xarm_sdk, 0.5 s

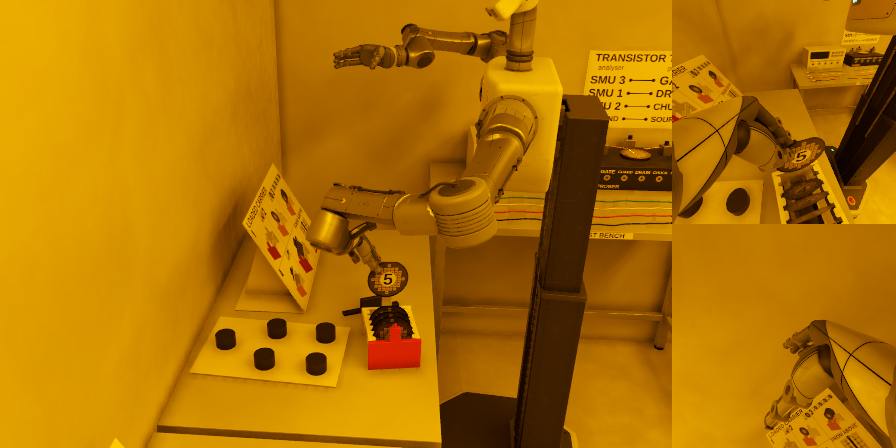R 502 -245 1419, 37 93 -8, 93 -37 4, 104, tips 9 -10 133, 25 112 135, 7 113 135, -11 113 131. L 350 322 1062, -50 -20 -84, -29 96 -5, 0, tips 17 -42 134, 25 -56 135, 7 -55 135, -11 -46 61. Base. Camera 155 1704 1859, 19 -88 -44, -98 -20 -1
right.set_servo_cartesian([502.4, -244.7, 1419.5, 151.5, -85.1, 96.8])
right.set_gripper_position(850)
right.move_thumb(8.8, -10.0, 133.1)
right.move_index(24.9, 112.2, 134.9)
right.move_middle(6.5, 112.7, 135.3)
right.move_ring(-11.4, 113.1, 131.3)
left.set_servo_cartesian([350.3, 321.9, 1061.5, -176.7, -32.6, -164.8])
left.set_gripper_position(0)
left.move_thumb(17.1, -41.7, 134.1)
left.move_index(25.1, -55.7, 134.9)
left.move_middle(6.8, -54.6, 134.5)
left.move_ring(-10.8, -45.9, 61.5)
base.move(0.0, 0.0, 0.0)

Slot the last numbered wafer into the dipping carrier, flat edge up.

right.set_servo_cartesian([502.4, -244.8, 1419.5, 151.6, -85.1, 96.7])
left.set_servo_cartesian([351.7, 320.4, 1008.6, -175.7, -41.0, -168.5])
left.move_thumb(15.1, -46.5, 131.9)
left.move_index(24.4, -53.2, 133.9)
left.move_middle(6.5, -52.4, 133.4)
left.move_ring(-10.8, -45.4, 61.6)
base.move(-0.2, 0.1, 0.0)
